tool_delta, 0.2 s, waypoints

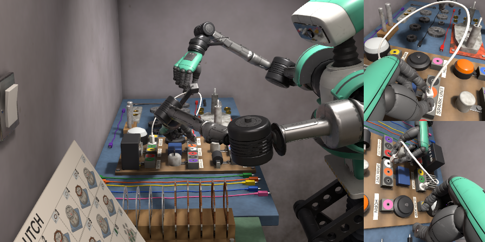R 18 427 1725, -7 100 4, -51 0 -86, 12, tips 15 28 124, 15 66 125, 6 44 74, -10 40 65, -21 39 59. L 17 523 1540, 54 76 36, 52 4 -86, 1, tips 15 -36 124, 16 -59 126, 7 -44 66, -10 -42 58, -21 -40 53. Base. Camera 591, 0 29 96, 100 2 0

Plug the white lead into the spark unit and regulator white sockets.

R503494499500500499501t500500500i500500500m500500500r500500501l500500500 L495499506499499502499t500495498i501506498m500500500r500499499l500500500
